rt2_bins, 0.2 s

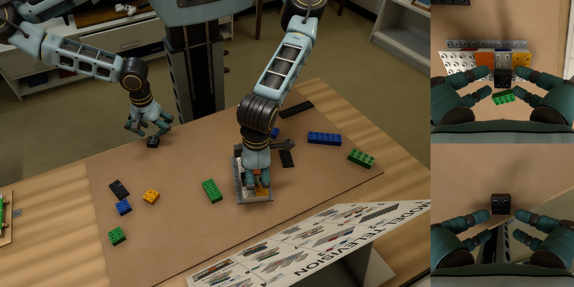R 227 -266 36, 0 0 -100, -50 -87 0, 33, tips 19 -25 109, 19 25 109, -19 25 109, -19 -25 109. L 515 -68 64, 0 1 -100, 95 -31 -1, 34, tips 19 25 109, 19 -25 110, -19 -25 109, -19 24 109. Base. Camera 879 -294 682, -62 22 -75, 39 92 -5

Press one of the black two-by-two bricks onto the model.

0 128 128 128 128 128 128 180 128 128 128 128 128 128 128 128 128 128 128 128 129 129 128 128 128 128 177 128 128 128 128 128 128 128 128 128 128 128 128 128 128 128
